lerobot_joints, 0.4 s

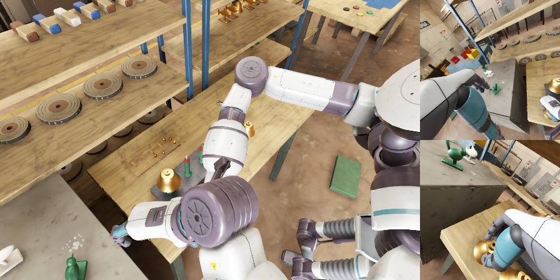R joints 120 5 -113 102 -130 77 -70, 654 211 42, 1 0 -100, 100 -1 1, 35, tips 22 28 153, 34 82 155, 9 84 154. L joints 107 75 -44 123 75 -102 54, 593 399 437, 0 -1 -100, -97 -24 0, 119, tips 21 14 152, 30 -130 154, 6 -130 154. Torso joints 439. Base. Camera 445 544 992, 20 -61 -77, -94 -34 3
{"right_j1.pos": 120.2, "right_j2.pos": 4.8, "right_j3.pos": -112.5, "right_j4.pos": 102.2, "right_j5.pos": -129.9, "right_j6.pos": 76.7, "right_j7.pos": -70.0, "right_grip.pos": 29, "right_thumb_x.pos": 21.5, "right_thumb_y.pos": 27.9, "right_thumb_z.pos": 153.0, "right_index_x.pos": 33.5, "right_index_y.pos": 82.4, "right_index_z.pos": 154.7, "right_middle_x.pos": 9.2, "right_middle_y.pos": 84.0, "right_middle_z.pos": 154.3, "left_j1.pos": 107.0, "left_j2.pos": 74.9, "left_j3.pos": -44.1, "left_j4.pos": 123.1, "left_j5.pos": 75.1, "left_j6.pos": -101.8, "left_j7.pos": 53.7, "left_grip.pos": 100, "left_thumb_x.pos": 21.5, "left_thumb_y.pos": 13.7, "left_thumb_z.pos": 151.9, "left_index_x.pos": 29.9, "left_index_y.pos": -129.6, "left_index_z.pos": 153.6, "left_middle_x.pos": 5.8, "left_middle_y.pos": -130.1, "left_middle_z.pos": 154.5, "t1.pos": 439.1, "forward.pos": 0.0, "left.pos": 0.0, "turn_left.pos": 0.0}

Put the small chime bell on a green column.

{"right_j1.pos": 120.8, "right_j2.pos": 5.1, "right_j3.pos": -112.0, "right_j4.pos": 102.7, "right_j5.pos": -129.3, "right_j6.pos": 77.0, "right_j7.pos": -70.2, "right_grip.pos": 17, "right_thumb_x.pos": 23.3, "right_thumb_y.pos": 46.2, "right_thumb_z.pos": 149.0, "right_index_x.pos": 32.5, "right_index_y.pos": 73.4, "right_index_z.pos": 152.7, "right_middle_x.pos": 8.2, "right_middle_y.pos": 75.3, "right_middle_z.pos": 151.3, "left_j1.pos": 107.1, "left_j2.pos": 75.0, "left_j3.pos": -44.1, "left_j4.pos": 123.2, "left_j5.pos": 75.1, "left_j6.pos": -101.8, "left_j7.pos": 53.8, "left_grip.pos": 100, "left_thumb_x.pos": 21.5, "left_thumb_y.pos": 13.7, "left_thumb_z.pos": 151.9, "left_index_x.pos": 29.9, "left_index_y.pos": -129.6, "left_index_z.pos": 153.6, "left_middle_x.pos": 5.8, "left_middle_y.pos": -130.1, "left_middle_z.pos": 154.5, "t1.pos": 439.2, "forward.pos": 0.0, "left.pos": 0.0, "turn_left.pos": 0.0}
